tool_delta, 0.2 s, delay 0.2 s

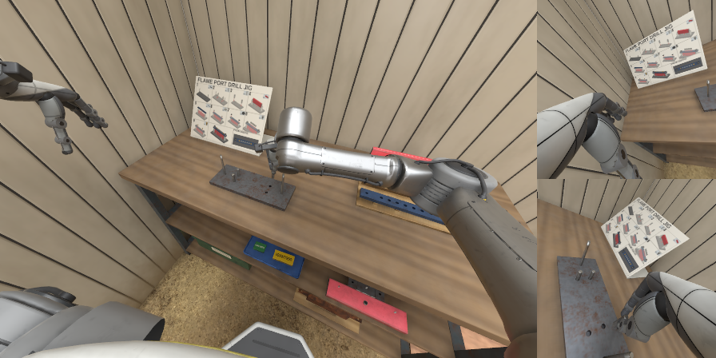R 16 408 476, 0 100 -1, -26 1 96, 0, tips 17 39 134, 18 59 135, 7 48 68, -11 47 60. L -457 233 400, 0 100 0, 12 0 -99, 104, tips 9 10 133, 25 -112 135, 6 -113 135, -11 -113 131. Base. Camera 516, 0 69 72, 100 0 0

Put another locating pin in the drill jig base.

R508504535499501500500t501514495i502488495m500499500r500499500 L500500500 B500500500
